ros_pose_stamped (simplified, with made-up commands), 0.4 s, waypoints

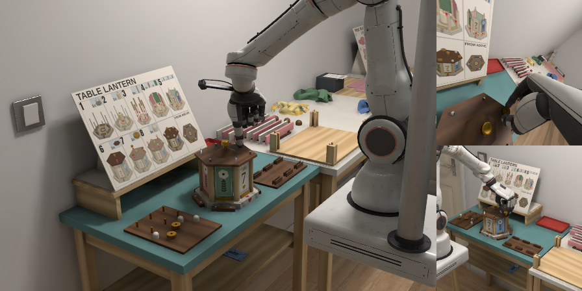R 544 -66 168, 0 0 -100, 50 -86 0, 7, tips 19 47 177, 23 87 178, 9 63 99, -14 58 89, -30 57 80. Base. Camera -338 1160 720, 58 -73 -35, -79 -61 -3
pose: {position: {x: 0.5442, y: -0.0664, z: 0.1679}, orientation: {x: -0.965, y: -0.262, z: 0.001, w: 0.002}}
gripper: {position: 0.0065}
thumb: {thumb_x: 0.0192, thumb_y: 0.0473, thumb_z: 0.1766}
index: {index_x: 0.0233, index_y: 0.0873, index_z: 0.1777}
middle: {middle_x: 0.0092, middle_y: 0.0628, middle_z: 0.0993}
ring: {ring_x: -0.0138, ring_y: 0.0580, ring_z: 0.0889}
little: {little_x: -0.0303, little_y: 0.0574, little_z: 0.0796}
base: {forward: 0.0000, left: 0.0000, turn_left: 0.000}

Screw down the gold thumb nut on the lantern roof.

pose: {position: {x: 0.5448, y: -0.0658, z: 0.1687}, orientation: {x: -0.965, y: -0.261, z: 0.000, w: 0.003}}
gripper: {position: 0.0134}
thumb: {thumb_x: 0.0192, thumb_y: 0.0428, thumb_z: 0.1760}
index: {index_x: 0.0240, index_y: 0.0919, index_z: 0.1771}
middle: {middle_x: 0.0092, middle_y: 0.0628, middle_z: 0.0984}
little: {little_x: -0.0299, little_y: 0.0575, little_z: 0.0798}
